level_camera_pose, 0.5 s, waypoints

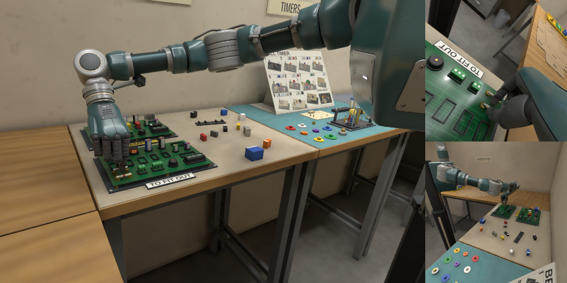R -196 288 545, 0 100 0, 56 0 -83, 0, tips 15 38 125, 16 58 126, 6 44 74, -10 41 66, -21 39 59. Base. Camera 1178, 2 38 93, 100 -5 0
R451572386500600500556500417000t500500500i500500500m500500500r500500500l500500500 B500500500

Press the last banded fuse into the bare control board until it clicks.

R452573386t501509497i502489497m500500497r500500497l500500498 B500499500
